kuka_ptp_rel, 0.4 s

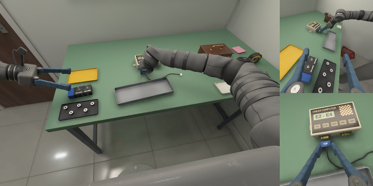R joints 72 32 -87 86 -154 78 39, 691 -153 27, 51 1 -86, 3 -100 1, 35. L joints 37 56 -30 91 -85 88 -82, 546 247 178, 12 -88 -45, -96 -22 17, 124. Camera 93 -13 598, 59 -10 -80, -17 -99 0

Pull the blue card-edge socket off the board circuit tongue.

R: PTP_REL {A1 5.24, A2 3.41, A3 1.17, A4 4.24, A5 5.01, A6 3.62, A7 -5.83}
R: GRIP(14.5)
